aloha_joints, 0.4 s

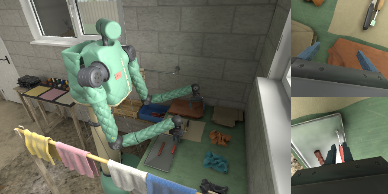R joints 8 3 -34 102 7 -107 -55, 584 34 861, 0 0 -100, 100 0 0, 20. L joints 7 12 21 99 33 -99 -101, 684 470 913, 26 -33 -91, -97 -9 -25, 110. Torso joints 945. Base. Camera 837 -1029 1974, -37 76 -53, 92 40 -6
[0.121, 0.214, 0.362, 1.720, 0.577, -1.734, -1.757, 1.00, 0.143, 0.050, -0.594, 1.775, 0.121, -1.859, -0.955, 0.18, 0.945, 0.000, 0.000, 0.000]

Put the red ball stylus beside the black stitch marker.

[0.121, 0.214, 0.363, 1.719, 0.577, -1.734, -1.758, 1.00, 0.138, 0.056, -0.595, 1.747, 0.122, -1.825, -0.957, 0.15, 0.945, 0.000, 0.000, 0.000]
